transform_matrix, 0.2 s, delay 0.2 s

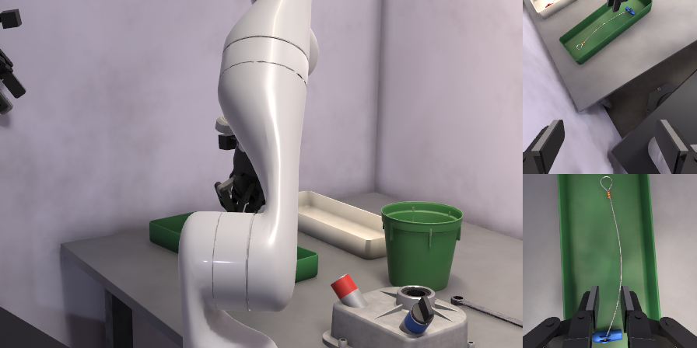R 492 132 90, 8 38 -92, 99 -12 4, 22. L 202 369 291, 49 -29 -82, -66 -74 -14, 85. Camera -448 -907 488, 67 71 -23, 73 -69 1
right matrix: 0.098 0.992 0.081 0.492 0.919 -0.121 0.376 0.132 0.383 0.038 -0.923 0.090; gripper: 0.022
left matrix: 0.571 -0.656 0.493 0.202 -0.606 -0.743 -0.285 0.369 0.553 -0.136 -0.822 0.291; gripper: 0.085

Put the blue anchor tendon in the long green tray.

right matrix: 0.076 0.991 0.110 0.422 0.891 -0.117 0.438 0.153 0.447 0.065 -0.892 0.142
left matrix: 0.571 -0.656 0.494 0.202 -0.606 -0.743 -0.285 0.369 0.553 -0.136 -0.822 0.291
